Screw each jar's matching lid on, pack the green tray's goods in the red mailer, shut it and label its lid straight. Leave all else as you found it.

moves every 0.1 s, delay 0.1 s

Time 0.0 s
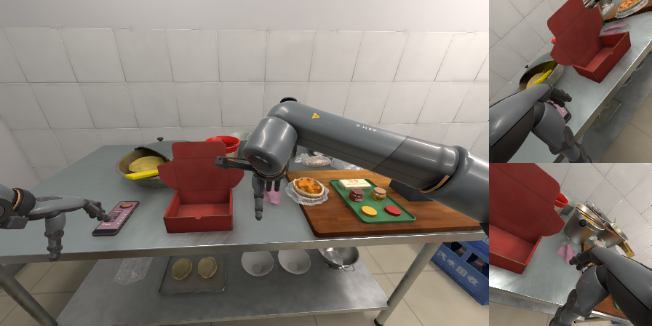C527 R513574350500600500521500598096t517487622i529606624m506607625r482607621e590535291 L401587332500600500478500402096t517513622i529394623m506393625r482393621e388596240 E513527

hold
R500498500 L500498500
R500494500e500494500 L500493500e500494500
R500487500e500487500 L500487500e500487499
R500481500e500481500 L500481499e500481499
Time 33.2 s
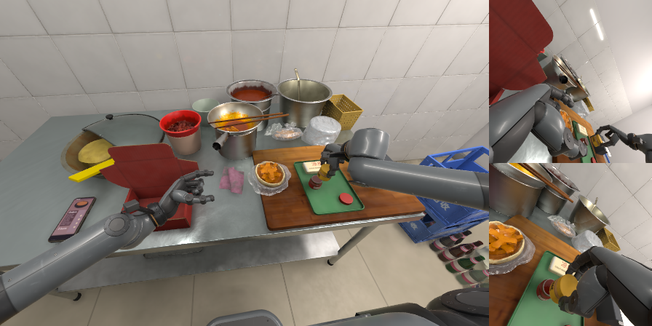C546 R572617363502600499498501600039t516518623i526573625m506574624r486542556e625542270 L476604333599500515515488402049t517498624i528409625m506456575r487460566e380581233 E492546

R479496496500458501500e498490504 L509506505
R481496496500461501500 L509505504
R480497495500462501500 L509506504
R479496496500461501500 L509506505
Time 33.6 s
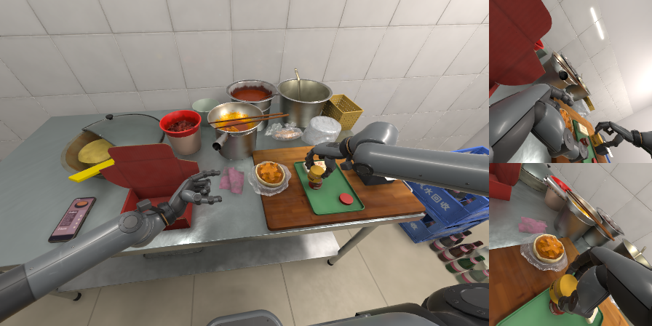C546 R563617360502600500437501578039t516518623i526573625m506574624r486542556e625538271 L481607335599500515515488402052t517500624i528407625m506456575r487460567e381582239 E492546

R478496495499458500500 L509506505
R474496494499452500500 L510507505
R471496493500446500500 L512509506
R471496492500445500500 L512508507500501500500
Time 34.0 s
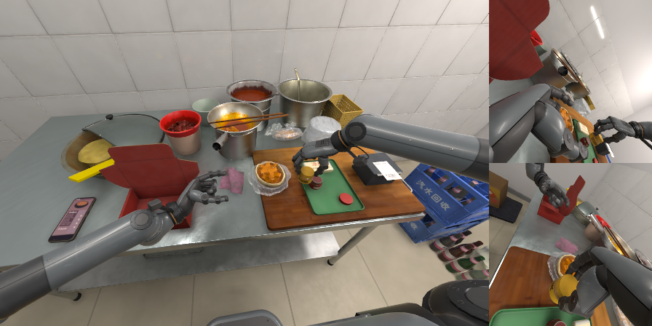C546 R553615358501600501403501525039t516518623i526573625m506574624r486542556e622546280 L485610337599500515515488402052t517500624i528407625m506456575r487460567e383583244 E492546

R471496492499445500500t502523495i499488498m500488497e470527544 L512508507
R471496493499445500500e463521546 L512508506
R471497493500445499500e459511545 L511508506
R471497492500445499500t501522495e456507541 L511508505
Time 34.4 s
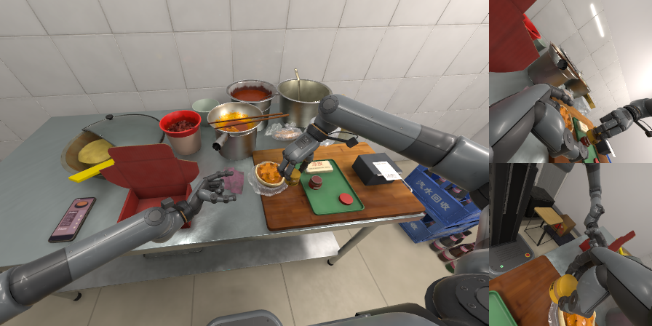C546 R540614354499600501415500447039t516518623i526573625m506574625r486542556e610558298 L490614340599500514514488402052t517500624i528407625m506456575r487460567e386587249 E492546

R471496492500445499500t501521496m500489497e454504537 L512507505
R471496492500445499500i499489498e454493533 L510507505
R470496492501444499500t502520496e454474531 L510507504
R470495492501445499500t503520496i499490498e455463526 L508505504
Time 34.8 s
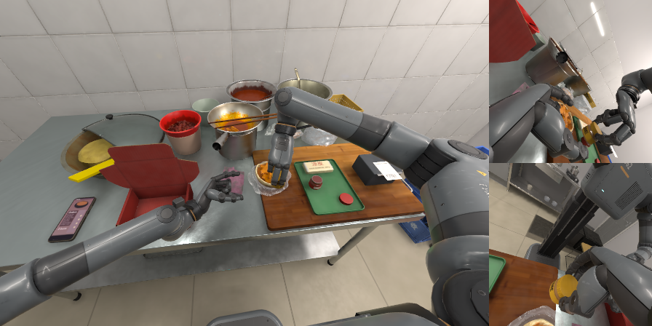C546 R528612350498600500482500402039t515518623i526573625m506574625r486542556e591559313 L495617342599500514514488402052t517500624i528407625m506456575r487460567e389590254 E492546

R473496492500450499500e457461520 L506504503
R477496493500457500500e464464512 L505504502
R485497495500469500500e475473506 L505503501499500500500
R493499498500485500500e488488502
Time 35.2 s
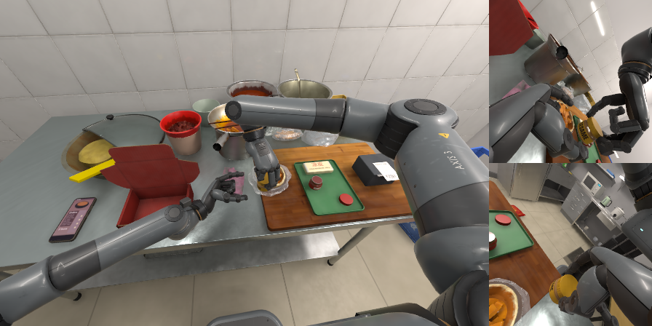C546 R517611347499600500553500415039t515518623i526573625m506574625r486542556e574543322 L498620344599500514514488402052t517500624i528407625m506456575r487460567e393592256 E492546

Re497495500
R501500500
hold
hold
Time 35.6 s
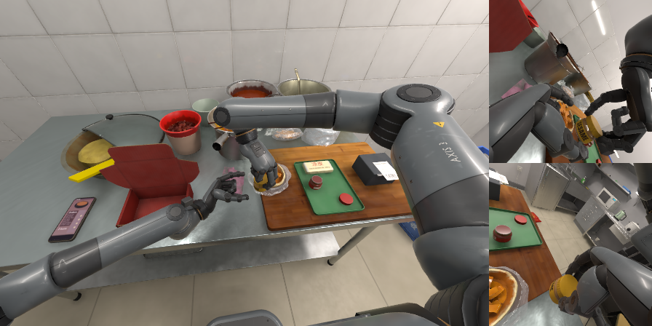C546 R515611347499600500564500423039t515518623i526573625m506574625r486542556e570540322 L499620344599500514514487402052t517500624i528407625m506456575r487460567e392591257 E492546

hold
R485498498e486493502 Lt500496500i500504500
R471497496e473491504 Lt500495500i500505500
R466496496e471496504 Lt500495500i500505500
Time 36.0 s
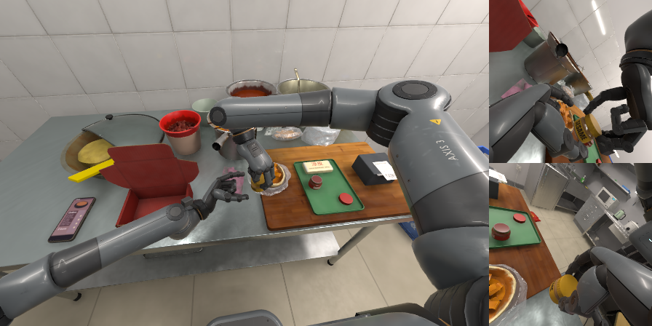C546 R511610346499600500564500423039t515518623i526573625m506574625r486542556e567538323 L498619344599500514514487402049t517498624i528409625m506456575r487460567e392591257 E492546

R469496496 Lt500495500i500505500
R482497497 Lt500495500i500505500
R495499499 L501500500t500496500i500505500
Lt500496500i500505500
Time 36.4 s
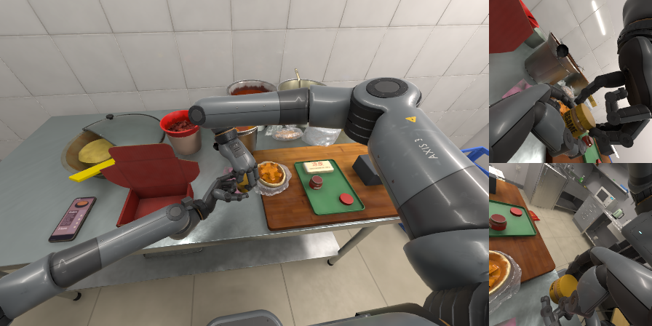C546 R501609345500600500564500423039t515518623i526573625m506574625r486542556e558538324 L499620344599500514514487402040t517492624i527416625m506456575r487460567e393591257 E492546

Li500505500
Lt500497500i500505500
Lt500497500i500505500
Li500505500
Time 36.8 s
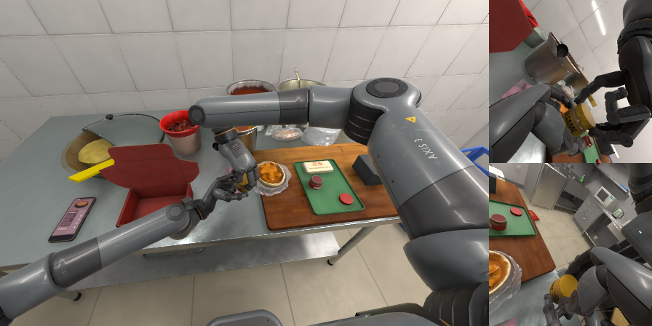C546 R501609345499600500564500423039t515518623i526573625m506574625r486542556e558538324 L499620345599500514514487402033t517489624i526422625m506456575r487460567e392591257 E492546

Lt500497500i500505500
Lt499496500i500499500
Lt499496500
Rt503521496 Lt500496500i500499500
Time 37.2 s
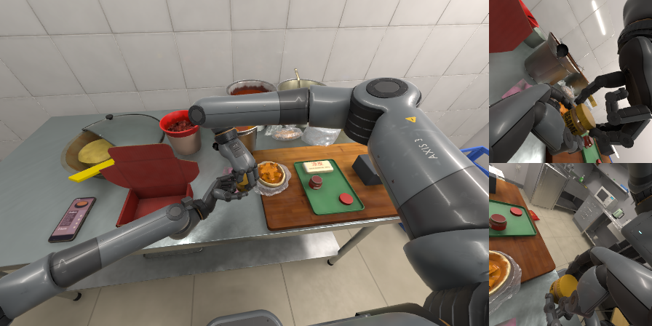C546 R501609345499600500564500423039t515518623i526573625m506574625r486542556e557538324 L498620345599500514514487402029t517485624i526423625m506456575r487460567e392591257 E492546

Lt500496500
Lt500496499i499505499
Lt501486498i499516497m500500497r500500498
Lt502475494i498526493r500500497
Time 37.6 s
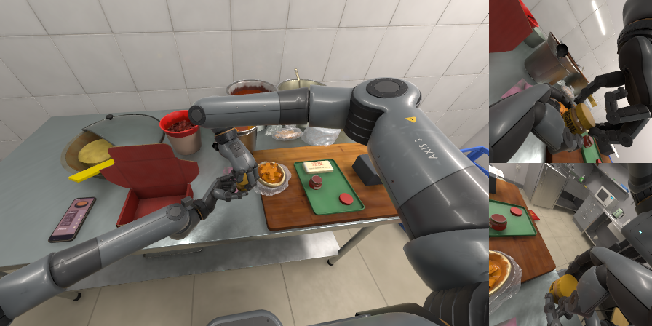C546 R501609345499600500564500423039t516518623i526573625m506574625r486542556e558538324 L499620344599500514514487402027t517483623i526423625m506456575r487460567e392591257 E492546

Lt503472493i498528492m500500497
Lt503471493i498528492m500500497r500500497
R500499500500503500500 Lm500500497r500500497
R500499500500521500500 Lm500500497r500500497
